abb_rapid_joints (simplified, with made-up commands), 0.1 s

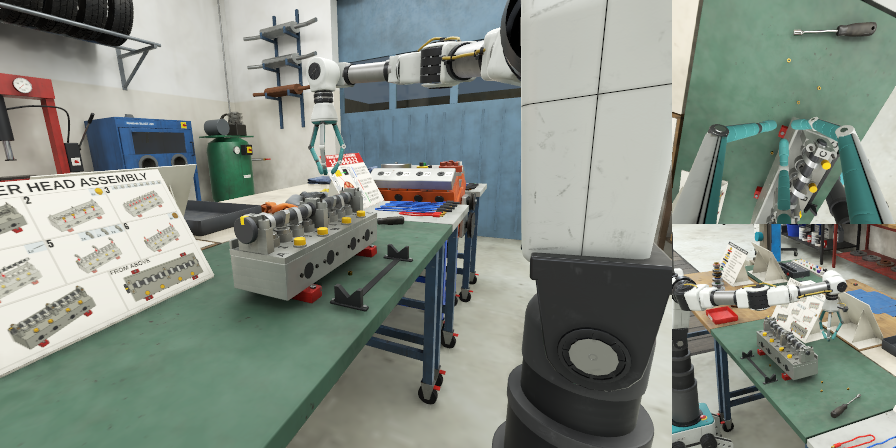R joints 109 54 -105 48 -82 95 -1, 642 -504 1010, -1 0 -100, -99 10 1, 27, tips 0 -20 200, 17 10 200, -17 10 200. Torso joints 320. Base. Camera 49 368 1083, 53 -82 -23, -84 -54 -4
MoveAbsJ [109.4,53.6,-104.8,48.1,-81.9,95.1,-0.6], v10, fine, tool0;
g_MoveTo 26.5;
Set_thumb [0.0,-19.6,199.8];
Set_index [17.1,9.8,199.7];
Set_middle [-17.1,9.7,199.6];
Set_torso [320.3];
Set_base [0.0,0.0,0.0];

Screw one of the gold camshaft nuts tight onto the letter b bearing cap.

MoveAbsJ [108.4,50.4,-103.8,41.4,-82.4,95.4,-27.0], v300, fine, tool0;
Set_index [17.4,10.0,199.8];
Set_middle [-17.4,9.8,199.7];
Set_base [0.1,0.0,0.0];
